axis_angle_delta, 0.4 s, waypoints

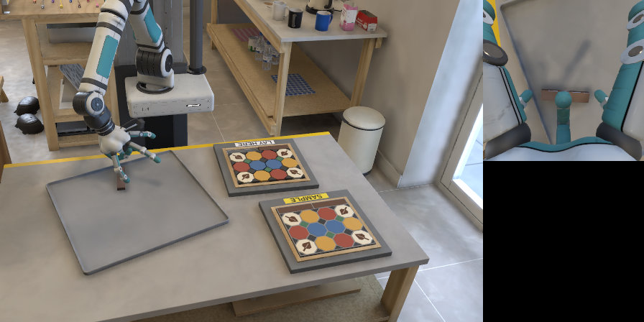R 467 -132 62, 0 41 -91, 59 -74 -33, 124, tips 0 -119 127, 111 -36 130, 41 57 147, 12 -17 93, -67 -22 147. Base. Camera 1738 -170 969, -78 25 -58, 27 96 6

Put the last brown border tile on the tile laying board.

position: 0.4 -2.0 -1.3; rotation: -0.08 0.17 -0.98 3.1; gripper: 12.3; thumb: 0.0 0.0 0.0; index: 0.0 0.0 0.0; middle: 0.0 0.0 0.0; ring: 0.0 0.0 0.0; little: 0.0 0.0 0.0
base: 0.0 0.0 0.0
